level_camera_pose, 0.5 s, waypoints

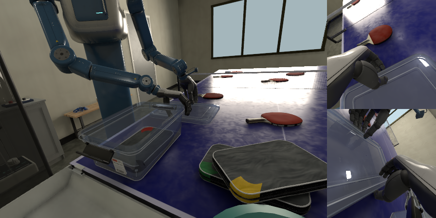R 61 360 873, 27 92 -29, 95 -20 25, 63, tips 20 23 177, 30 108 178, 6 108 178, -18 109 173, -39 112 155. L 185 359 1103, 4 96 -28, -50 -23 -84, 28, tips 21 -42 176, 30 -91 178, 6 -92 178, -18 -92 173, -39 -94 155. Camera 391, -4 34 94, 99 10 0
R515590468527592471595480525063t500500500i500500500m500500500r500500500l500500500 L546590526504596472450477416028t500500500i500500500m500500500r500500500l500500500

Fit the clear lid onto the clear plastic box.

R514574467528592471595479524050t507507500 L545574523503596471450477417025i500502499m500504500r500501500
